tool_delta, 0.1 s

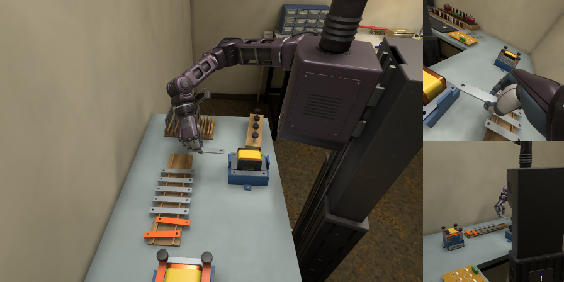R -30 523 561, 33 94 -4, -4 -3 -100, 8, tips 12 25 104, 13 52 105, 6 38 52, -9 35 47, -18 35 43. Base. Camera 662, 0 66 75, 100 -1 0

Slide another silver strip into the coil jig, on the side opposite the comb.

R544523526500509499492t502516495i502486495m500500501r500500500l500500500 B500500500
